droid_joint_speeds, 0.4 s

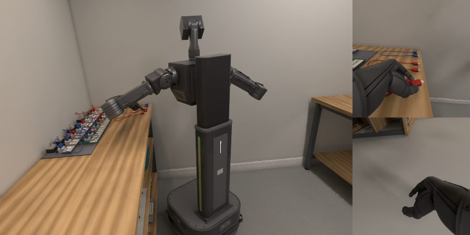R joints -49 38 61 133 68 -48 -58, 344 -496 138, 51 -52 -68, 78 61 12, 17, tips 13 19 104, 13 60 105, 5 36 62, -8 34 55, -18 33 50. L joints 12 68 -31 119 84 -34 33, 443 189 55, -11 -68 -72, -99 15 0, 4, tips 13 -28 104, 13 -52 105, 5 -37 56, -8 -35 50, -18 -34 46. Torso joints 686. Base. Camera -917 776 526, 78 -51 -36, -56 -83 -6

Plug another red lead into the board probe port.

[0.00, 0.00, 0.00, 0.00, 0.00, 0.00, 0.00, 0.80, 0.000, 0.000, 0.000, 0.000, 0.000, 0.000, 0.000, 0.000, 0.000, 0.000, 0.000, 0.000, 0.000, 0.000, 0.000, 0.14, 0.00, -0.01, -0.02, -0.11, -0.15, 0.00, 1.00, 0.000, 0.000, 0.000, 0.000, 0.005, -0.001, 0.000, 0.000, 0.000, 0.000, 0.000, 0.000, 0.000, 0.000, 0.000, 0.000, 0.000, 0.000, 0.000]
